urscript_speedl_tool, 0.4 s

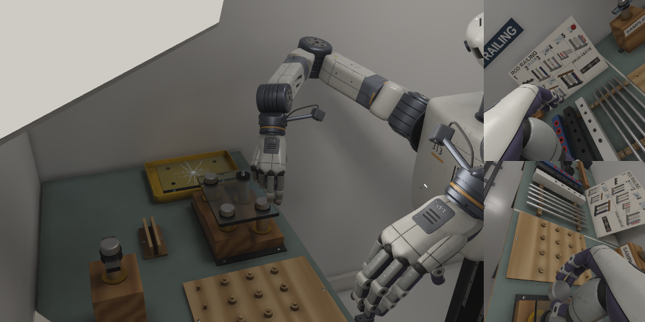R 81 633 940, 1 100 1, -12 1 -99, 26, tips 15 26 124, 24 67 126, 6 67 125, -10 42 56, -22 42 51. L 209 460 470, 0 100 0, 96 0 30, 96, tips 15 12 123, 21 -106 124, 4 -106 125, -13 -107 122, -28 -104 102. Base. Camera 1596, 0 50 87, 100 0 0

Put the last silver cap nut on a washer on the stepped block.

speedl(in_tool([-0.065, -0.140, 0.002, 0.00, -0.01, -1.67]), a=5) # right
rq_move(225) # right
set_thumb([0.000, 0.000, 0.000]) # right
set_index([0.000, 0.000, 0.000]) # right
set_middle([0.000, 0.000, 0.000]) # right
set_ring([0.000, 0.000, 0.000]) # right
set_little([0.000, 0.000, 0.000]) # right
speedl(in_tool([0.000, 0.000, 0.000, 0.00, 0.00, 0.00]), a=5) # left
rq_move(0) # left
set_thumb([0.000, 0.000, 0.000]) # left
set_index([0.000, 0.000, 0.000]) # left
set_middle([0.000, 0.000, 0.000]) # left
set_ring([0.000, 0.000, 0.000]) # left
set_little([0.000, 0.000, 0.000]) # left
set_base([0.000, 0.000, 0.000])
